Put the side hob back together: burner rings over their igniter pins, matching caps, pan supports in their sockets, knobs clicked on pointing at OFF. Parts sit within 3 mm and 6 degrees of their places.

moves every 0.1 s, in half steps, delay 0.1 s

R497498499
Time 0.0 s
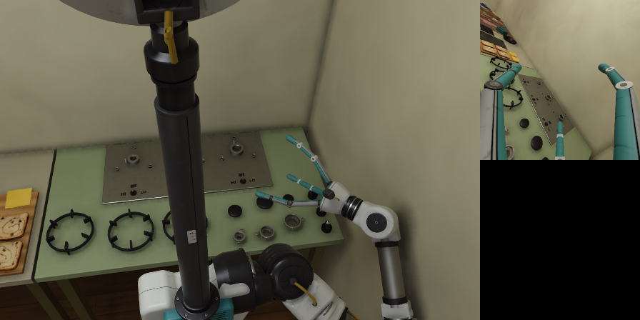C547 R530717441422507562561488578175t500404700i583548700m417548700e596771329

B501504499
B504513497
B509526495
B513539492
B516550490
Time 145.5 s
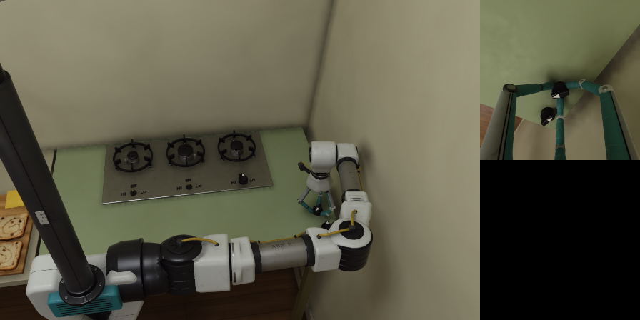C547 R572803471511599502597489520028t500480697i517510697m482511698e563713381

R475496502t500506499i492496498m508494498
Rt500499500i501500500m499500500
R495494498501500502500t500499500m499500500
R499494498500500504500t500498500i501501500m499500500
R501488497499500509500t500498500i501501500m499501500
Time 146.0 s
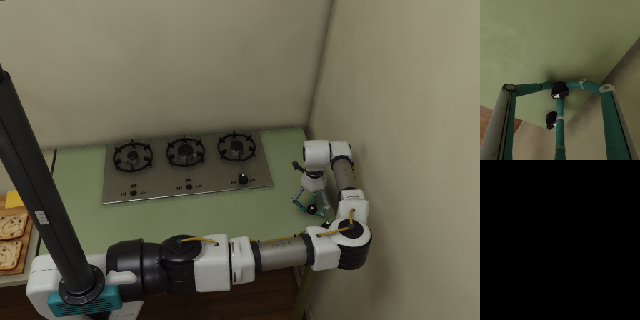C547 R568803471511599502597489520033t500478697i519511698m479512698e563713382

R504482498497500514500t500495500i505503500m496502500
R502480499498500516500t500493501i507504501m494503500
R502482499498500516500m495502501
R499486498t500496502
Ri502501501m499501501
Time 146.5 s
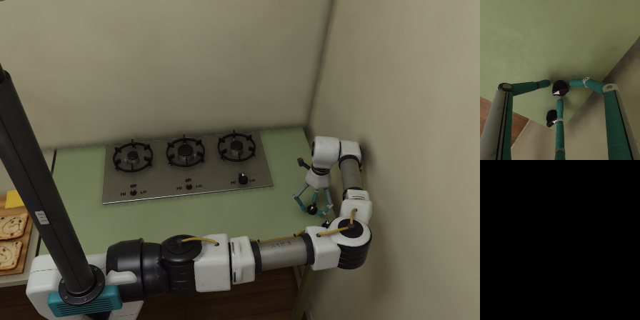C547 R568800471501600500598499520048t500470698i526515698m473515699e563713382

hold
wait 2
R501506497
R503512497501500497500
R503516497
R500514496
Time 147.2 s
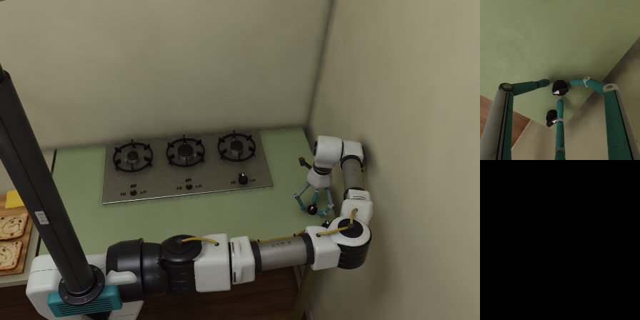C547 R568800471500600500598500520051t500469700i528516699m473516700e563713382

hold
R498504496
hold
Rt500502500i498499500m502499500
Rt500505499i494497499m506496499
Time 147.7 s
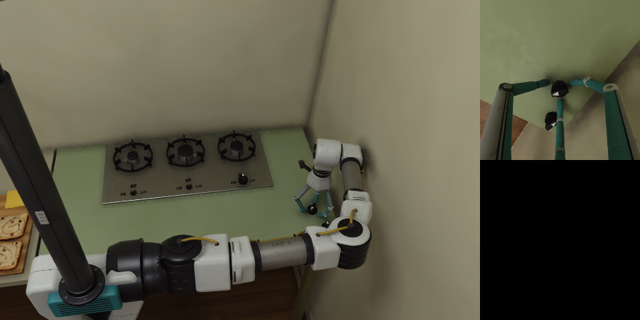C547 R569803471501600500598499520051t500469700i528516699m473516700e563714382

Rt500502500i498499500m502499500
Rt500505500i496498500m504497500
Ri497498501m503498501
Rt500505500m504497500
Rt500504500i496498500m504498500
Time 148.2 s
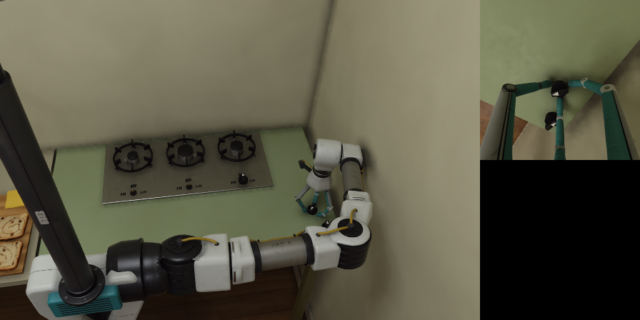C547 R569803471501600500598499520040t500474699i523513699m478513699e563714382

Rt500511497i486492495m514492495
Rt500521493i474485489m526485489
Rt500519493i476486490m524486490
Rt500516495i478487492m522488492
hold
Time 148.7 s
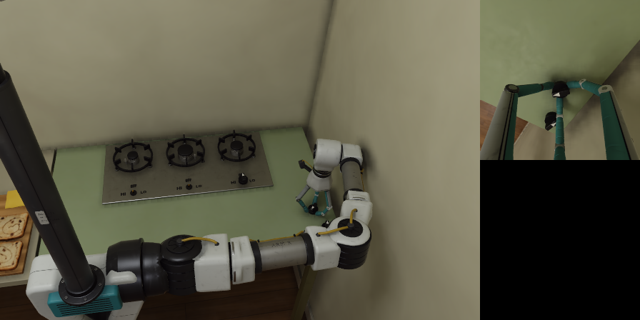C547 R569803471501600500598499520029t500480698i519511699m482510699e563714382

Ri477486491m523488491
Rt500510498i485490495m516492495
Rm516493495
Rt500510497
Ri485491495m515493495
R489486500500508500500t500509497i486492495m513494496
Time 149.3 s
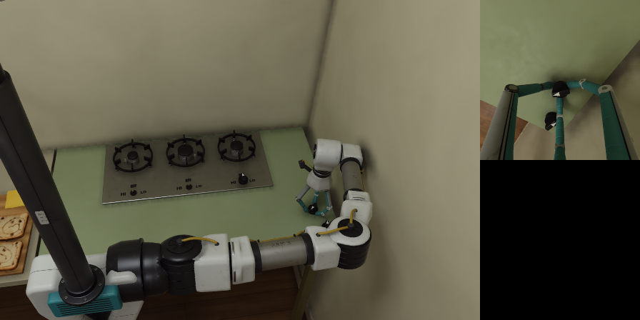C547 R569803471501600500598499520029t500480699i519511699m482510699e563714382

R476466504500520500500
R442450511500540500500i485491495m514493496
R402446519501562502500t500510497m515493495
R366452527501578502500t500511497i484490494m516493495
R348460530501588502500
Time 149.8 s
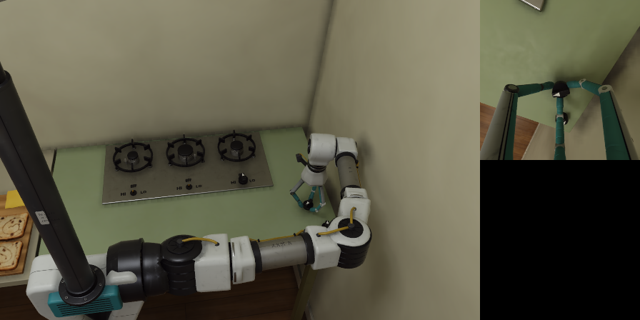C547 R562797473501600500600499501029t500480698i519511699m482510699e563713383

R340470531500594500500t500512497i482489494m518491494
R338474532500598500500t500514496i479488493m520490493
R338480532498600501500t500516495i477487491m522489492e479518580
R339484534499602503500t500515495i478487491m521489492e471516588
R338486532499604503500t500514496i479488492m520490493e466512592
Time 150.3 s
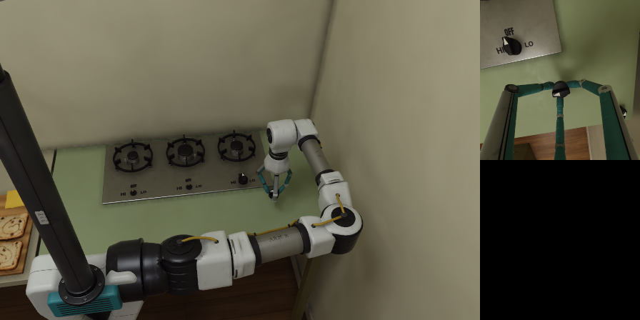C547 R533791479501600500584499446029t500480698i519511699m483510699e560717395

R338488532501604502500e458516597
R338488532498602501500
R338490532498602501500
R338492532498600501500
R338494532500598500500
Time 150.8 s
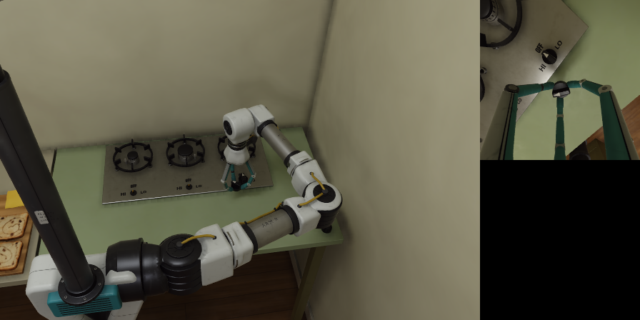C547 R497789486499600499521499402029t500480698i519511699m483510699e551720416

R340496531500594500500
R346498531500590500500
R368502526500578500500e422510579
R404508518500560500500
R443510508500540500500
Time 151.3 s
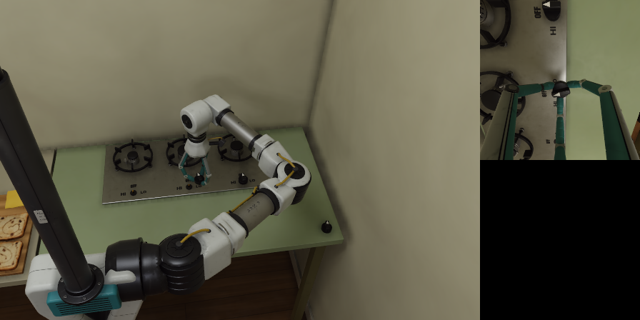C547 R468789493499600499463499407029t500480698i519511699m483510699e534724437

hold
R490502497
hold
hold
hold
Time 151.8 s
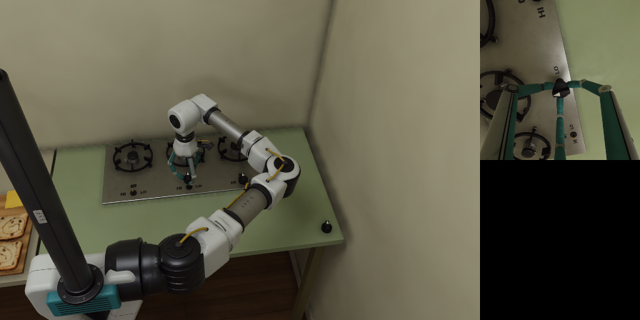C547 R458791494499600499443498418029t500480698i519511699m483510699e529724441

R499498498t500513496m520491493
R500502500
R498508501
R496512502500502500500
R496512502i478487491m521491492
R497510499
R497510499
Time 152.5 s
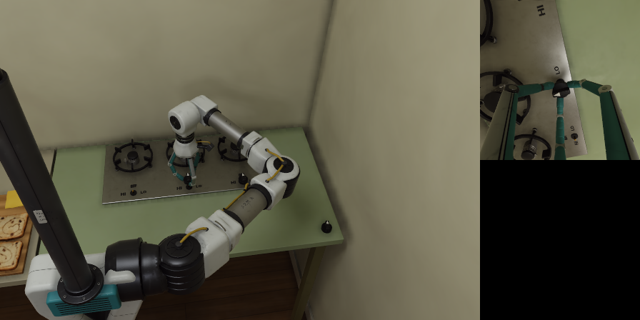C547 R458793495499600499442498418029t500480698i519511699m483510699e529725441

R498510496
R499512498
R499512498t500514496i477487491m522490492
R499512498
R498510496
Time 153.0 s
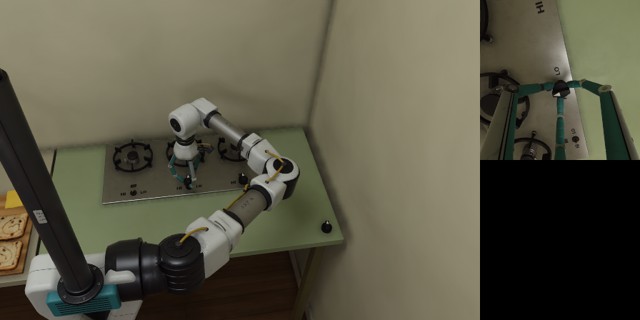C547 R458795495499600499442498418029t500480698i519511699m483510699e529726441

R497510497
R497510497
R497510499i478488491m521491492
R497510499
R499510498
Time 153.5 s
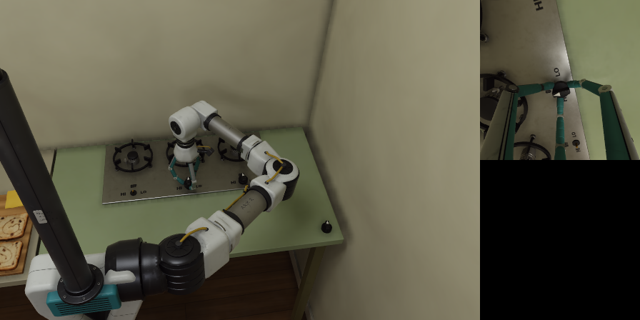C547 R458798495499600499442498418029t500480698i519511699m483510699e529727441

R498510496
Ri476487491m522490492
hold
hold
hold
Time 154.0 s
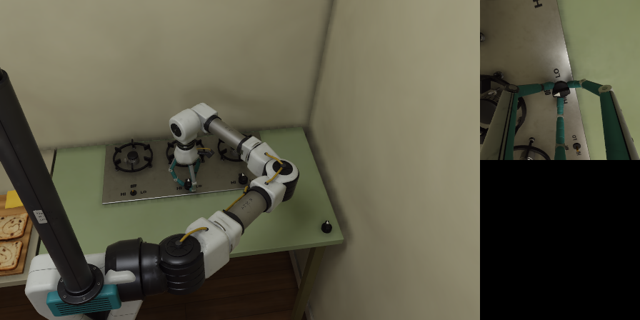C547 R458800495499600499442498418029t500480698i519511699m483510699e529728441

hold
R499500498t501518494i471484488m527487489
R497504499t501526491i462479482m536482483
R497508499t501527490i461478481m538481482
R497514499i460478480
R499518498i461479481
R499522498
R499526498i460478480
R499530498t500529489i460477481m538477481
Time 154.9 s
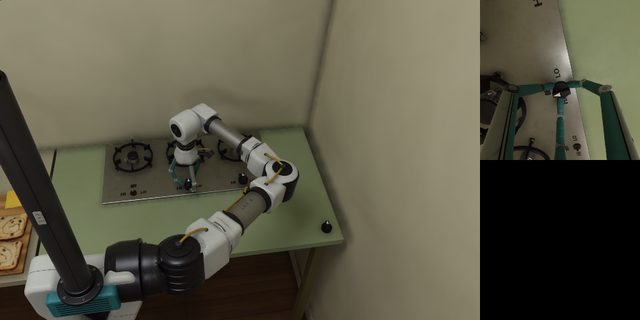C547 R458801495499600499442498418027t500482697i519511698m484510698e529728441

R499534498t500530488i458476480m539476480
R499536498t500532487i457475478m541476478
R499540498i456475478m541476478
R499500498t500534486i453474476m543474477
Ri453474476
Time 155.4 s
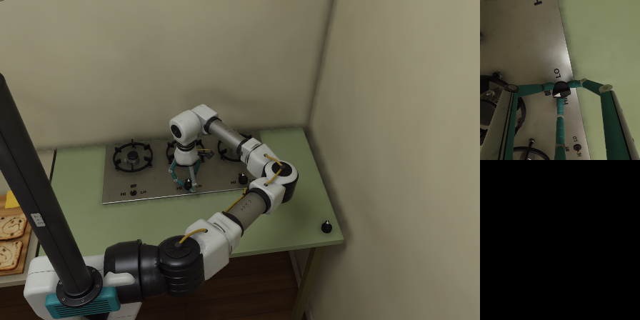C547 R458801495498600499442498418027t500482697i520511698m485510697e528729441

hold
hold
hold
hold
R500498496500500500500t500535485i451472474m545473474
